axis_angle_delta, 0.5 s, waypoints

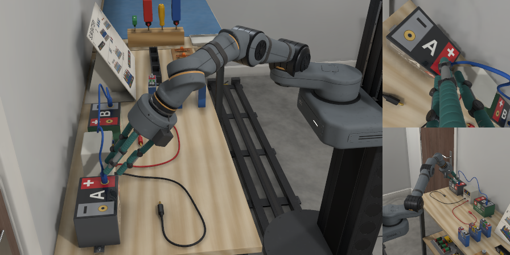R 748 287 145, 60 -3 -80, 80 -1 60, 31. Base. Camera 666 1132 777, -11 -84 -53, -99 12 1

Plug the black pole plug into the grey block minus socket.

position: -5.9 0.1 6.6; rotation: 0.24 0.95 0.18 0.4; gripper: 3.2
